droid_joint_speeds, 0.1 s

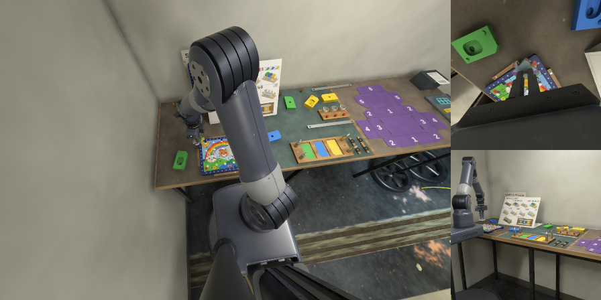R joints -31 41 94 0 45 -41, 445 220 85, -1 0 -100, 95 -31 -1, 11. Torso joints 524. Base. Camera 24 145 732, 46 -7 -88, -15 -99 0

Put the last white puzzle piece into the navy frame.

[0.29, -0.20, 0.40, 0.00, -0.21, -1.70, 0.94, 0.000, 0.000, 0.000, 0.00]
